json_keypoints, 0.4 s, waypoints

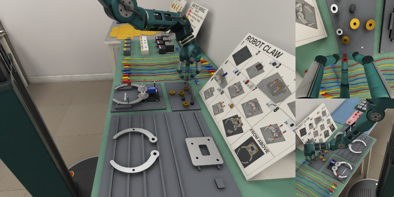R 559 -72 50, 1 0 -100, -34 94 0, 11, tips 0 -14 152, 13 7 152, -12 7 152. Base. Camera 17 -581 446, 43 69 -58, 84 -54 -2
{"arm": {"points": [558.4, -71.3, 169.6, 564.4, -86.3, 49.7, 553.8, -56.9, 49.5], "thumb": [0.0, -13.8, 151.8], "index": [12.7, 7.3, 152.3], "middle": [-11.5, 6.7, 152.2]}, "base": [0.0, 0.0, 0.000]}

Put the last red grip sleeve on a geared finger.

{"arm": {"points": [487.1, -68.7, 207.4, 488.8, -79.1, 87.4, 485.2, -59.4, 87.3], "thumb": [0.0, -6.8, 148.8], "index": [2.2, 1.6, 146.7], "middle": [-1.5, 1.2, 146.8]}}
